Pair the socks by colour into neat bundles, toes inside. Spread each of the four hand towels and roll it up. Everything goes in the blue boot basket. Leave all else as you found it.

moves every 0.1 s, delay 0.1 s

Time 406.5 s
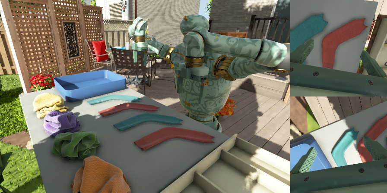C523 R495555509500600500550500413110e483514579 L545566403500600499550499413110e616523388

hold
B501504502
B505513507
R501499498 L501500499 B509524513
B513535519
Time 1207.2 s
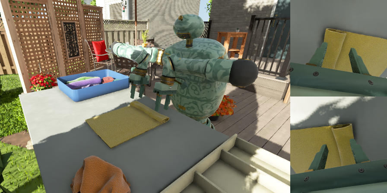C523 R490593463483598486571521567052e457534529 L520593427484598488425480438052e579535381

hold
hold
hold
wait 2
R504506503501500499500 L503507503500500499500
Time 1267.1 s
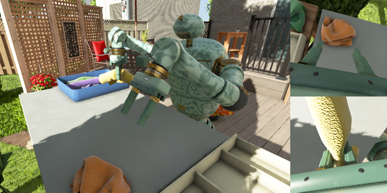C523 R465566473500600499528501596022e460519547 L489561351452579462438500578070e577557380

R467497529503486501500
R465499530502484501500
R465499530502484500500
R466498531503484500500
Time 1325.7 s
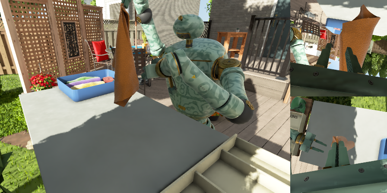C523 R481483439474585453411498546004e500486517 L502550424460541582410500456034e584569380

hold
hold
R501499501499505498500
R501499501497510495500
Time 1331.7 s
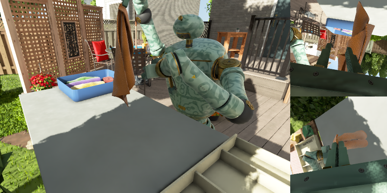C523 R481482439474584453453532582004e500486517 L502550424460541582410500456034e584569380

hold
hold
hold
hold
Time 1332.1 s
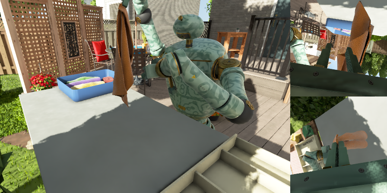C523 R481482439474584453453532582004e500486517 L502550424460541582410500456034e584569380

hold
hold
hold
hold
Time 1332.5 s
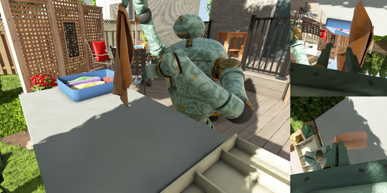C523 R481482439474584453453532582004e500486517 L502550424460541582410500456034e584569380

hold
hold
hold
hold
hold
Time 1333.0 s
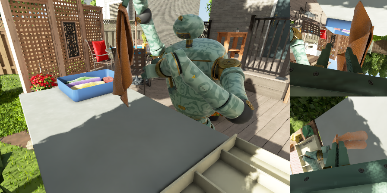C523 R481482439474584453453532582004e500486517 L502550424460541582410500456034e584569380

hold
hold
hold
hold
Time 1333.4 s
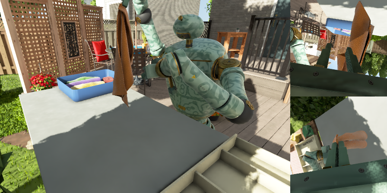C523 R481482439474584453453532582004e500486517 L502550424460541582410500456034e584569380

hold
hold
hold
hold
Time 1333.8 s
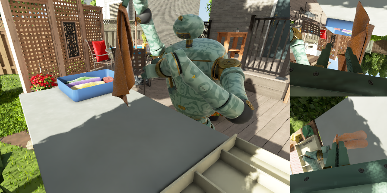C523 R481482439474584453453532582004e500486517 L502550424460541582410500456034e584569380

hold
hold
hold
hold
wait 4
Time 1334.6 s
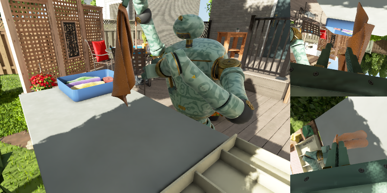C523 R481482439474584453453532582004e500486517 L502550424460541582410500456034e584569380

hold
hold
hold
hold
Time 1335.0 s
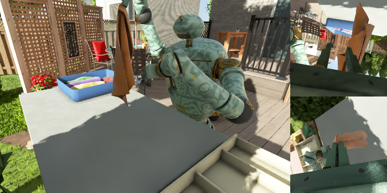C523 R481482439474584453453532582004e500486517 L502550424460541582410500456034e584569380

hold
hold
hold
hold
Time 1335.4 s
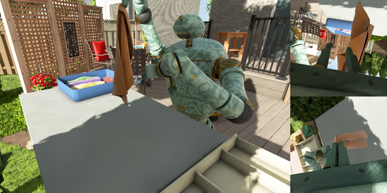C523 R481482439474584453453532582004e500486517 L502550424460541582410500456034e584569380

hold
hold
hold
hold
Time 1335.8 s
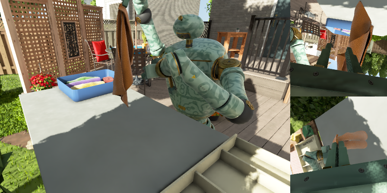C523 R481482439474584453453532582004e500486517 L502550424460541582410500456034e584569380

hold
hold
hold
hold
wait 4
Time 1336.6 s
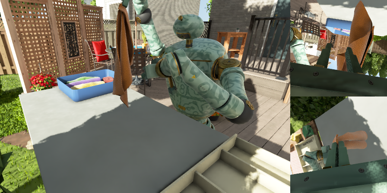C523 R481482439474584453453532582004e500486517 L502550424460541582410500456034e584569380

hold
hold
hold
hold
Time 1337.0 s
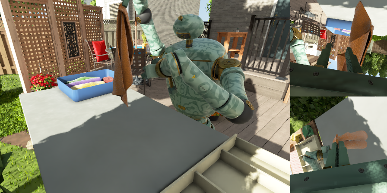C523 R481482439474584453453532582004e500486517 L502550424460541582410500456034e584569380

hold
hold
hold
hold
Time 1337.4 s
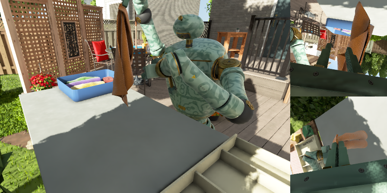C523 R481482439474584453453532582004e500486517 L502550424460541582410500456034e584569380

hold
hold
hold
hold
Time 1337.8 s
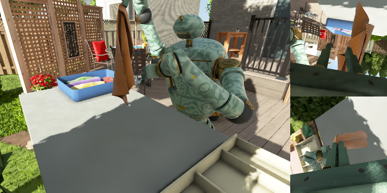C523 R481482439474584453453532582004e500486517 L502550424460541582410500456034e584569380

hold
hold
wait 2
L497499507
L493499514
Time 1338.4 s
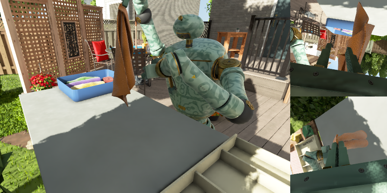C523 R481482439474584453453532582004e500486517 L502550424459541582410500455034e583569380

L492499517
L492500516
L492500516500499501500
L492499516
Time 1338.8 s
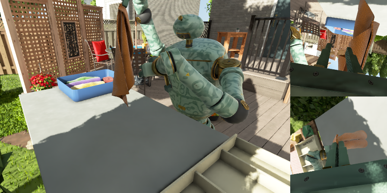C523 R481482439474584453453532582004e500486517 L498550431459541582410500455034e579570382

L492499514
L492499512
L492499510
L492499510
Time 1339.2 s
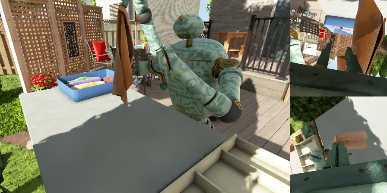C523 R481482439474584453453532582004e500486517 L494550437459541581411500455034e575570384

L492499511
L492500511
L492500511
L492499509
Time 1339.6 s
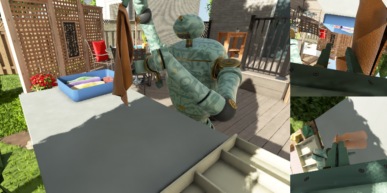C523 R481482439474584453453532582004e500486517 L490550442459541581411500455034e571570386

L493499505
L494499500501500500503
L495499498
L496499498
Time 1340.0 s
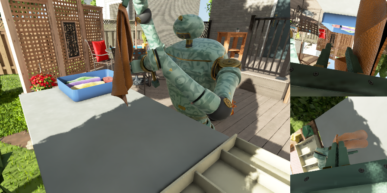C523 R481482439474584453453532582004e500486517 L487550443459540582411500455037e568570387

L496499498
L496499498
L496499498
L496499499500500500503
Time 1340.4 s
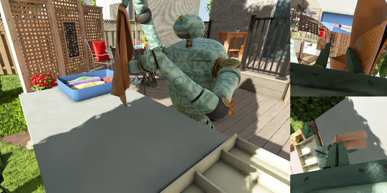C523 R481482439474584453453532582004e500486517 L485550442459540582411500455037e567569387

L495499499
L495499498
hold
hold
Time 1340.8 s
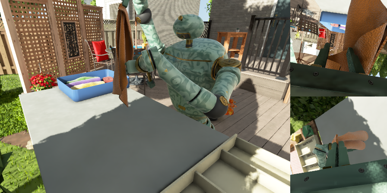C523 R480482439474584453453532582004e500486517 L483550441459540582411500455040e565568388

hold
hold
hold
hold
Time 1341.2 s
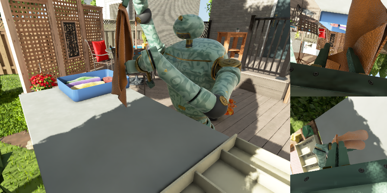C523 R481482439474584453453532582004e500486517 L483550441459540582411500455040e566568388

hold
hold
hold
hold
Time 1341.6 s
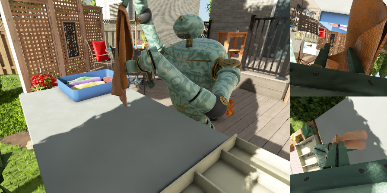C523 R481482439474584453453532582004e500486517 L483550441459540582411500455040e566568388

hold
hold
hold
hold
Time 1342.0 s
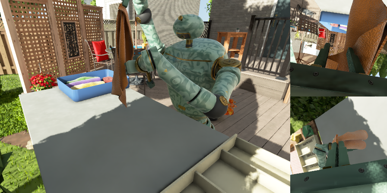C523 R481482439474584453453532582004e500486517 L483550441459540582411500455040e566568388

hold
hold
hold
hold
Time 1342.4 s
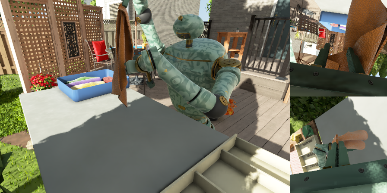C523 R481482439474584453453532582004e500486517 L483550441459540582411500455040e566568388

hold
hold
R501499501500499500500 L502499500499503500500
R501499501501498501500 L503498499499506500500
R500500501501497502500 L504498499500507501500
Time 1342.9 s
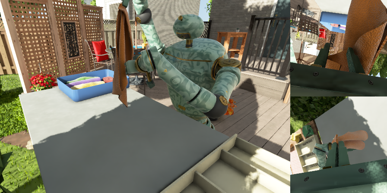C523 R481482439474584453452531582004e500486517 L483550441462541583409500458040e565567388

R500500500501497502500 L504499498500507501503
R501499500501497501500 L504499498500506500500
R501499501501497501500 L504498499500506500500
R501499501500497502500 L503496500500504500500
